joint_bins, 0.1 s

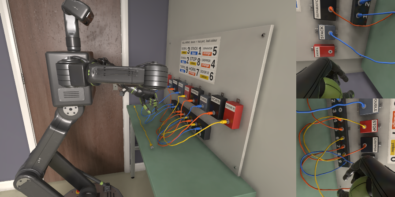R joints 91 25 -105 136 37 -115 71, 395 -132 192, 26 -62 -74, 93 36 3, 12, tips 15 28 124, 15 66 125, 6 43 74, -10 40 66, -21 39 60. L joints 72 76 -87 136 16 -86 40, 434 376 194, 22 68 -70, -97 22 -8, 11, tips 16 -28 124, 15 -65 125, 6 -43 74, -10 -40 66, -21 -39 59. Torso joints 446. Base. Camera 175 -890 497, 23 93 -29, 97 -24 2

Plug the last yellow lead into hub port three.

137 118 116 124 144 128 152 30 128 128 128 128 128 128 128 128 128 128 128 128 128 128 128 126 136 127 128 127 127 133 29 128 128 128 128 128 128 128 128 128 128 128 128 128 128 128 128 128 128 128
